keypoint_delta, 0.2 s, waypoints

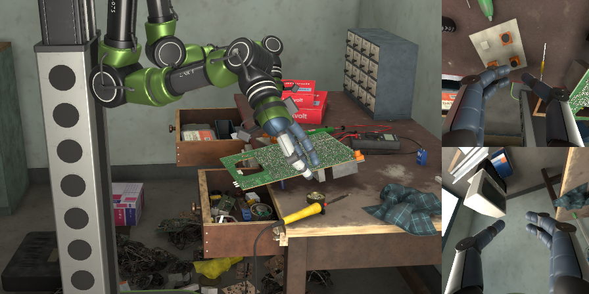R 162 412 1023, 55 82 -13, 22 0 98, 34, tips 0 -26 145, 12 25 146, -12 25 146. L 160 565 1765, 0 100 0, 12 0 -99, 18, tips 0 18 146, 12 -17 146, -12 -17 147. Base. Camera 637, 0 34 94, 100 1 0

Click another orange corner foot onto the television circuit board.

R500500500t500500500i500500500m500500500 L509522501498500505501500496t500500500i500500500m500500500 B500500500
